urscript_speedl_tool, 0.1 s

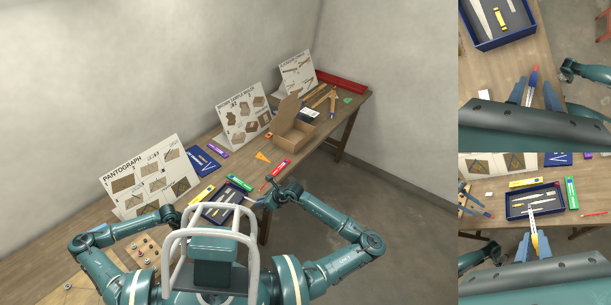R 129 955 746, -55 75 36, 54 -1 84, 14. L -150 1065 655, 40 91 14, 34 -1 -94, 35. Base. Camera 1112, 0 67 75, 100 0 0

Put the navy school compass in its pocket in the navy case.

speedl(in_tool([0.000, 0.000, 0.000, 0.00, 0.00, 0.00]), a=5) # right
rq_move(233) # right
speedl(in_tool([-0.002, 0.000, 0.075, 0.00, 0.00, 0.00]), a=5) # left
rq_move(174) # left
set_base([0.000, 0.000, 0.00])
